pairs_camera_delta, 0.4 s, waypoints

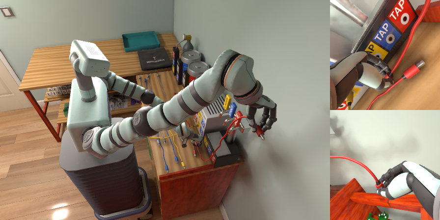R 252 46 548, 9 88 47, 97 -18 16, 9, tips 12 28 104, 19 51 106, 4 49 106. L 203 220 1295, 6 63 77, -99 14 -4, 10, tips 13 -27 104, 20 -49 105, 6 -50 105. Base. Camera 1114, -1 -69 -72

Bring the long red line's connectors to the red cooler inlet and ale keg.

R: position x=-5 y=-1 z=+37 rotation rx=+0.2 ry=+0.0 rz=+0.0 grip=-9 thumb thumb_x=+3 thumb_y=+24 thumb_z=-10 index index_x=-2 index_y=-15 index_z=-6 middle middle_x=+0 middle_y=-10 middle_z=-4 | L: position x=-16 y=-61 z=-37 grip=-10 thumb thumb_x=+2 thumb_y=-24 thumb_z=-10 index index_x=-2 index_y=+10 index_z=-5 middle middle_x=-1 middle_y=+12 middle_z=-6 | base forward=+0 left=+0 turn_left=+0.0
